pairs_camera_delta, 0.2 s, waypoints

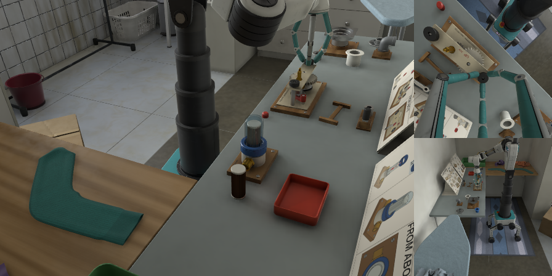R 303 -232 1147, 5 83 56, 25 -55 80, 24, tips 0 -18 198, 16 9 199, -17 9 200. Base. Camera 1377, -5 -83 -56

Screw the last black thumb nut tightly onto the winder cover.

position x=+0 y=-2 z=-2 rotation rx=-1.1 ry=-20.1 rz=-13.6 grip=+2 thumb thumb_x=+0 thumb_y=-2 thumb_z=+0 index index_x=+1 index_y=+1 index_z=+0 middle middle_x=-1 middle_y=+1 middle_z=+0
